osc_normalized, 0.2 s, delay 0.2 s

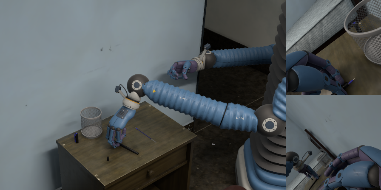R 590 -44 586, 9 100 0, 100 -9 0, 24, tips 15 22 145, 23 60 142, 6 61 142, -9 31 71. L 819 319 490, 2 -2 -100, -53 -85 1, 9, tips 14 -27 144, 23 -52 142, 7 -51 142, -9 -31 71. Camera 627 1658 1560, 6 -84 -54, -100 -9 2

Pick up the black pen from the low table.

[0.000, 0.000, 0.000, 0.000, 0.000, 0.000, 0.58, 0.000, 0.000, 0.000, 0.000, 0.000, 0.000, 0.000, 0.000, 0.000, 0.000, 0.000, 0.000, 0.000, 0.000, 0.000, 0.000, 0.000, 0.000, 0.92, -0.004, -0.003, 0.003, 0.004, -0.014, -0.002, -0.002, -0.012, -0.001, 0.000, 0.000, -0.007]
